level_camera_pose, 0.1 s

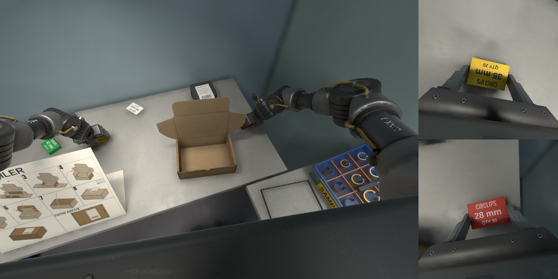R 192 738 578, -20 91 37, 88 0 47, 79. L -534 738 481, -18 91 38, 90 0 43, 85. Base. Head -9 57. Camera 756, 0 84 54, 100 0 0
R548685394480591537588500547079 L366685370482591538590500543085 B500500500 E500500

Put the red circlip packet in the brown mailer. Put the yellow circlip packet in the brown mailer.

R548684394480591538588500547078 L366684370482591538590500543082
